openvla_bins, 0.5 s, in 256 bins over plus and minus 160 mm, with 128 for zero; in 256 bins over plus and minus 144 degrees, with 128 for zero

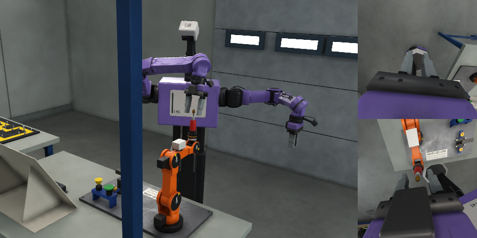R 63 -33 1486, -15 98 12, -82 -20 53, 52. L 582 129 1725, -4 95 30, -65 21 -73, 26. Base. Camera 925, 3 -95 -31

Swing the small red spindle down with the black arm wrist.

128 162 140 136 130 123 32 128 128 128 128 128 128 69 128 128 128
